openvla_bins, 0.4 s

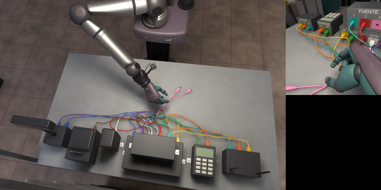R 126 14 1156, 74 24 63, 11 89 -45, 13, tips 15 27 125, 15 66 126, 7 43 74, -10 40 66, -22 39 59. Base. Camera 1950, -7 -40 -91

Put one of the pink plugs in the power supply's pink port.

147 111 146 125 101 57 35 128 128 128 128 128 128 128 128 128 128 128 128 128 128 128 128 128 128
